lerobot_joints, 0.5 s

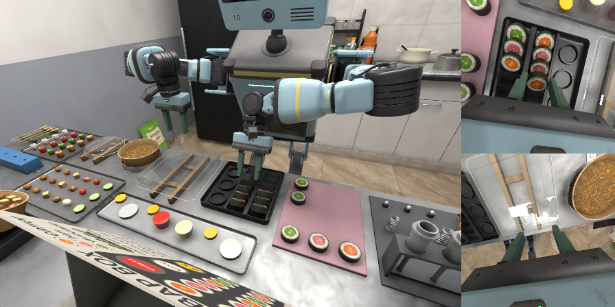R joints 140 60 -92 125 105 -96 65, 412 -261 953, 1 0 -100, 0 -100 0, 56. L joints 134 15 -103 118 -109 82 -73, 456 11 861, 41 0 -91, 1 -100 0, 42. Torso joints 332. Base. Camera 948 187 1273, -76 -36 -54, -40 92 -5
{"right_j1.pos": 140.5, "right_j2.pos": 60.5, "right_j3.pos": -92.4, "right_j4.pos": 125.3, "right_j5.pos": 104.9, "right_j6.pos": -95.5, "right_j7.pos": 65.4, "right_grip.pos": 51, "left_j1.pos": 133.5, "left_j2.pos": 14.8, "left_j3.pos": -103.0, "left_j4.pos": 118.4, "left_j5.pos": -109.0, "left_j6.pos": 82.1, "left_j7.pos": -73.2, "left_grip.pos": 38, "t1.pos": 331.7, "forward.pos": 0.0, "left.pos": 0.0, "turn_left.pos": 0.0}

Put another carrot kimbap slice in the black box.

{"right_j1.pos": 140.5, "right_j2.pos": 60.5, "right_j3.pos": -92.4, "right_j4.pos": 125.3, "right_j5.pos": 104.9, "right_j6.pos": -95.5, "right_j7.pos": 65.4, "right_grip.pos": 51, "left_j1.pos": 131.3, "left_j2.pos": 14.3, "left_j3.pos": -105.0, "left_j4.pos": 118.0, "left_j5.pos": -112.1, "left_j6.pos": 81.1, "left_j7.pos": -72.2, "left_grip.pos": 52, "t1.pos": 331.7, "forward.pos": -0.1, "left.pos": 0.1, "turn_left.pos": 0.0}
